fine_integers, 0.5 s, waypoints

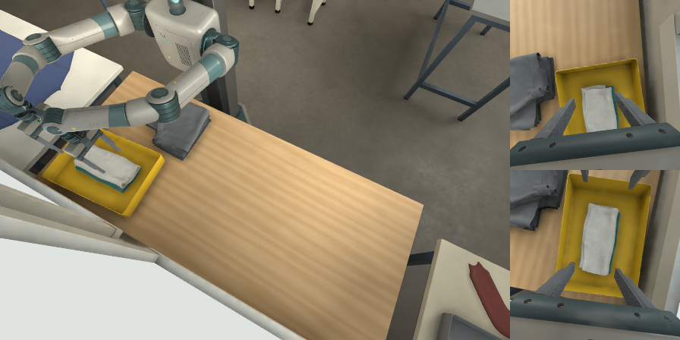R 726 -171 999, -3 19 -98, 100 6 -2, 96. L 713 43 1001, -2 19 -98, 100 7 -1, 96. Base. Camera 837 772 1986, -35 -17 -92, -47 88 1
72551,-17141,99901,-20456,-21769,-1756,9578,71331,4269,100136,-20425,-21807,-1896,9634,0,0,0

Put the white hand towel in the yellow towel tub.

65847,-15818,105438,-20511,-21661,-1786,12774,64651,5581,105581,-20481,-21697,-1773,12754,-6,-13,-2
